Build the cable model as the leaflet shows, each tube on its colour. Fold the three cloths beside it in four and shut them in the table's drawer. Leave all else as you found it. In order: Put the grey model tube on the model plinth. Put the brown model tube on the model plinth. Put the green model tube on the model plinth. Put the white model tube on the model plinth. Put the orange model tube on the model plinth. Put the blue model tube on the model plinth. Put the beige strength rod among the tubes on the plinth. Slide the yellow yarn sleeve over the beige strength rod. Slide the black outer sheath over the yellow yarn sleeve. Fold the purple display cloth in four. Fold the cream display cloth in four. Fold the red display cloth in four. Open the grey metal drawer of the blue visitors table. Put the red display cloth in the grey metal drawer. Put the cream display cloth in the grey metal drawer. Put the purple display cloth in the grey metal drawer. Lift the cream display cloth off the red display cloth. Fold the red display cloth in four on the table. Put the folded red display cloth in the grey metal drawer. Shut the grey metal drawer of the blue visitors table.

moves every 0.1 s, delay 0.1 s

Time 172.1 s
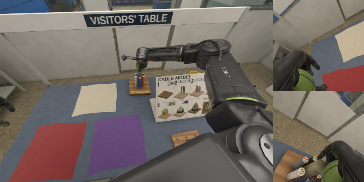C550 R506618395500600500507500600031t515515625i515578625m506543572r490540564l479539557e568548331 L390578290500600500537500407025t515481624i515426626m507457574r490459566l479461560e368553200 E478550

Rr500500502
Rl500500501
Rl500500501
hold
hold
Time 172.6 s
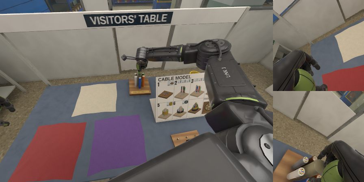C550 R506618395500600500507500600031t515515625i515578625m506544574r490540566l478539559e568548331 L390578290500600500537500407025t515481624i515426626m507457574r490459566l479461560e368553200 E478550

hold
R501493499t500499500i500501500
R501486499t500496500i500504500
R501477500
R502472499t500495500i500505500
R507467499500498500500t500495500i500505500
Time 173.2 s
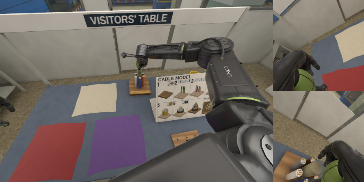C550 R506611395500600500507499600036t515512625i515582625m506544574r490540566l478539559e570545330 L390578290500600500537500407025t515481624i515426626m507457574r490459566l479461560e368553200 E478550

R513467499500495501500t500495500i500505500
R523474500500490500500t500494500i500506500e525488490
R530484500500485500500t500495500i500505500
R534489500500483500500t500493500i500507500
R535492500499483501500t500494500
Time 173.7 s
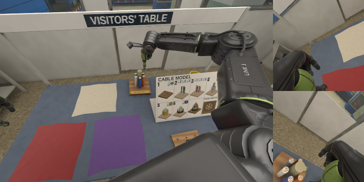C550 R516598395500600501490499600048t515504625i515590625m506544574r490540566l478539559e584541325 L390578290500600500537500407025t515481624i515426626m507457574r490459566l479461560e368553200 E478550

R536492500499483500500t500493500i500506500
R537491500500483500500t500494500i500506500
R536491500500483500500t500494500i500506500
R535492500500483500500t500494499i500506499
R532492500500484500500i501504499
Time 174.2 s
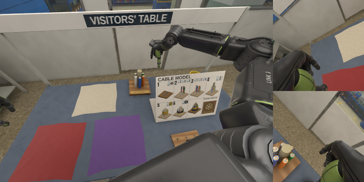C550 R535594395500600500460500592064t515494625i514600625m506544574r490540566l478539559e598544316 L390578290500600500537500407025t515481624i515426626m507457574r490459566l479461560e368553200 E478550

R528493499500486500500t501496499i501504499
R523495499500489500500t500497499
R519496499500491500500t500497499
R514496499500493500500
R510496499500495500500
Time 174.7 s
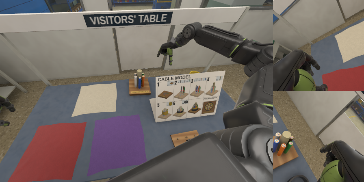C550 R548592395499600500441499581071t515488623i515605624m506544574r490540566l478539559e603546311 L390578290500600500537500407025t515481624i515426626m507457574r490459566l479461560e368553200 E478550

R505498499
R502499499
hold
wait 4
R499499498
hold
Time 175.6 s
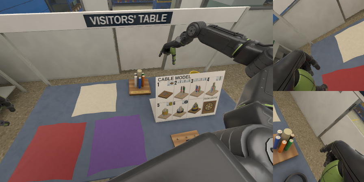C550 R550591395499600500438500579072t515488623i515605624m506544574r490540566l478539559e603546311 L390578290500600500537500407025t515481624i515426626m507457574r490459566l479461560e368553200 E478550

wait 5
Rt500499500i500502499m500500501
Rt500494497i501509496m499504512r500500506l501500501
Rt500486493i503517490m498527535r498509529l501500515
Rt502481488i505521487m497564538r496544548l497521541
Rt500483487i505518486m499578521r495579536l490561540
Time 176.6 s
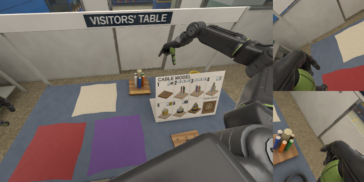C550 R549591395499600500438500579093t515478618i517616619m505555599r490542584l480538568e603546311 L390578290500600500537500407025t515481624i515426626m507457574r490459566l479461560e368553200 E478550

Rt499489490m500558502r498574513l490584509
Rt499495495i501505495r502551491l493566485
Rt498498498m500511495l498531479
Rt500499499r501510494l500508491
Rl501503496 B500498500
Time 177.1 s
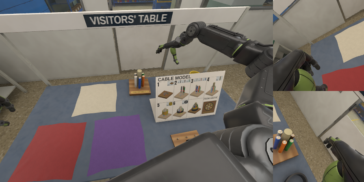C550 R549591395499600500438500579096t514464607i521629607m504628609r487628606l469623586e603546311 L390578290500600500537500407025t515481624i515426626m507457574r490459566l479461560e368553200 E478550

B498492501
Rr500501500 B496483501
B494473502
R506500500 B492465503
B490457503
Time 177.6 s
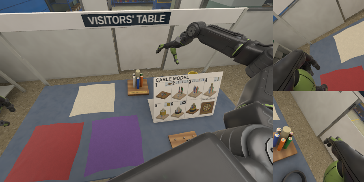C550 R550591395500600500438500579096t515464607i521630607m504630608r487631604l469625583e605546311 L391579290501600500537500407025t515481624i515426626m507457574r490459566l479461560e370553200 E478550

B488451503
B487445504
B487442505
B486439505
B486438504
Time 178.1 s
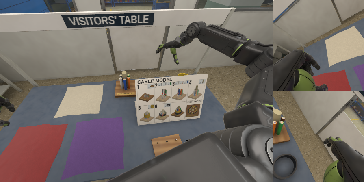C550 R549591395499600500438499579096t515464606i521630607m504630608r487631605l469625583e606546312 L390578290500600500537500407025t515481624i515426626m507457574r490459566l479461560e371553200 E478550

B486437504
B486440505
B487442505
B488447504
B489453503
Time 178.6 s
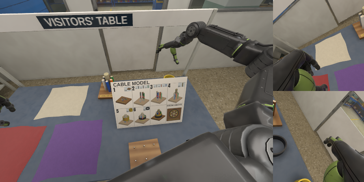C550 R549591395499600500438499579096t515464606i521630607m504630608r487631605l469625583e605546312 L390578290500600500537500407025t515481624i515426626m507457574r490459566l479461560e370553200 E478550

B490460503
B492467503
B495476502
B497485501
hold
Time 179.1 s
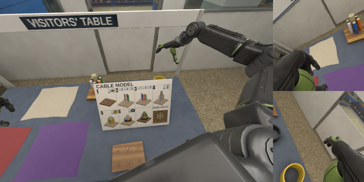C550 R548591395499600500438499579096t515464606i521630607m504630608r487631605l469625583e602546312 L389578290500600500537500407025t515481624i515426626m507457574r490459566l479461560e367553200 E478550

hold
hold
hold
hold
hold
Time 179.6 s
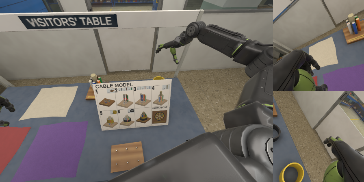C550 R550591395500600500438500579096t515464606i521630607m504630608r487631605l469625583e604546311 L390578290500600500537500407025t515481624i515426626m507457574r490459566l479461560e368553200 E478550

hold
hold
hold
R499504499t500501500i500499500r500499501l500499501
R499510499t500504503i500498502m500499501r500497503l501498503
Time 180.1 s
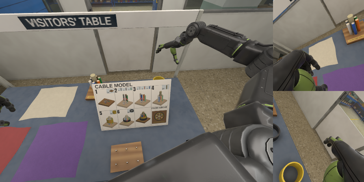C550 R549591395499600500438500579096t515464606i521630607m504630608r487631605l469625583e603546311 L390578290500600500537500407025t515481624i515426626m507457574r490459566l479461560e368553200 E478550

R498516499500499500500t500503503i500497503m500497503r500497503
R497521500t500503503i500498501m500499501r500495504l501496504
R496529500500499500500i500496504m500496504r500496503l501497504
R495534500500498500500t500503503i500495504m500495504r500494504l501496504
R495535500i500496504m500495504r500495504l501498502
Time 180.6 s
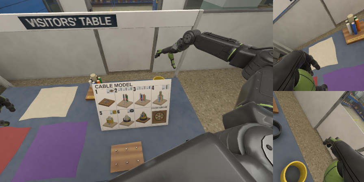C550 R548602395499600500437500578096t515467610i521626610m504628610r487626609l471621588e602549312 L390578290500600500537500407025t515481624i515426626m507457574r490459566l479461560e368553200 E478550

R496535501501499499500t500503503i500494504m500495504r500495504l501497503
R497535500501499499500t500503502i500495504m500496504r500496503l501498502e493509506
R498535499500499500500t500503502i500495504m500495504r500497502l500498503e493509505
R499532499t500503502m500496503l500497503e493510505
R499528499t500503502m500497502r500499501l500497503
